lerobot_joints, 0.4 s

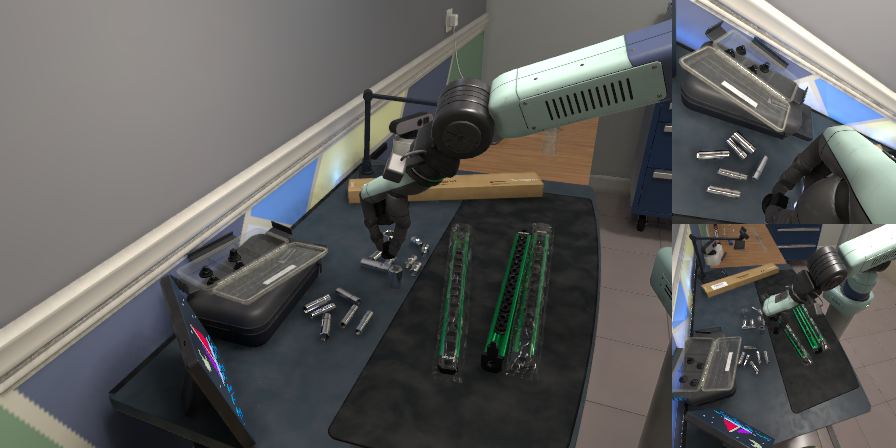R joints 30 46 -65 94 25 36 32, 115 -582 152, 1 0 -100, -57 -82 -1, 3, tips 14 32 124, 16 55 126, 6 45 63, -10 43 56, -22 42 51. Camera 813 -528 561, -87 -16 -47, -15 99 -5
{"j1.pos": 30.1, "j2.pos": 46.2, "j3.pos": -65.0, "j4.pos": 93.8, "j5.pos": 25.1, "j6.pos": 36.2, "j7.pos": 32.1, "grip.pos": 3, "thumb_x.pos": 14.4, "thumb_y.pos": 32.3, "thumb_z.pos": 124.4, "index_x.pos": 16.5, "index_y.pos": 54.6, "index_z.pos": 125.8, "middle_x.pos": 6.3, "middle_y.pos": 45.2, "middle_z.pos": 62.9, "ring_x.pos": -9.8, "ring_y.pos": 42.7, "ring_z.pos": 55.8, "little_x.pos": -21.8, "little_y.pos": 41.8, "little_z.pos": 50.9}

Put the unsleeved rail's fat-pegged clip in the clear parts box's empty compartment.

{"j1.pos": 48.4, "j2.pos": 52.9, "j3.pos": -58.5, "j4.pos": 73.5, "j5.pos": 28.3, "j6.pos": 42.7, "j7.pos": 27.9, "grip.pos": 0, "thumb_x.pos": 17.1, "thumb_y.pos": 45.3, "thumb_z.pos": 120.5, "index_x.pos": 18.4, "index_y.pos": 42.2, "index_z.pos": 121.0, "middle_x.pos": 6.3, "middle_y.pos": 45.2, "middle_z.pos": 62.8, "ring_x.pos": -9.9, "ring_y.pos": 43.2, "ring_z.pos": 55.2, "little_x.pos": -21.6, "little_y.pos": 42.2, "little_z.pos": 51.0}
